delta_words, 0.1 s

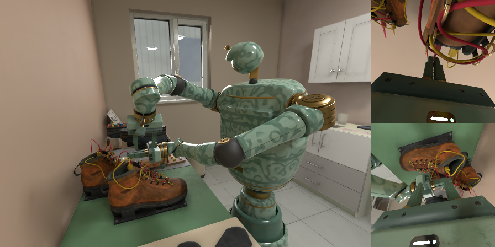R -155 208 580, -18 90 39, -95 -5 -31, 50. L -240 280 656, -95 0 -30, 30 1 -95, 4. Base. Camera 1280, -1 22 97, 100 3 0

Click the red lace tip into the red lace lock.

R right 0 L down 11 tipaway 0 close 4 B500500500
